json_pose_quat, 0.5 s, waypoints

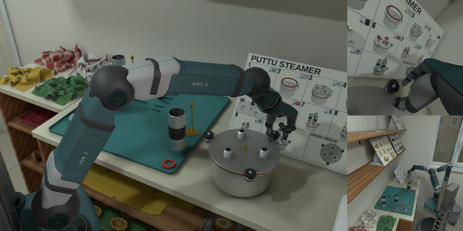R 698 -48 136, 0 0 -100, 100 -10 0, 19, tips 15 23 124, 15 71 126, 6 43 74. Base. Camera 60 -690 781, 35 75 -56, 90 -43 -2
{"arm": {"position": [0.698, -0.048, 0.136], "rotation": [0.001, 0.741, 0.672, 0.000], "gripper": 0.019, "thumb": [0.015, 0.023, 0.124], "index": [0.015, 0.071, 0.126], "middle": [0.006, 0.043, 0.074]}, "base": [0.000, 0.000, 0.000]}

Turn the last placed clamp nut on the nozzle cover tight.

{"arm": {"position": [0.700, -0.028, 0.131], "rotation": [0.001, 0.730, 0.683, -0.001], "thumb": [0.016, 0.023, 0.124], "middle": [0.006, 0.043, 0.075]}}
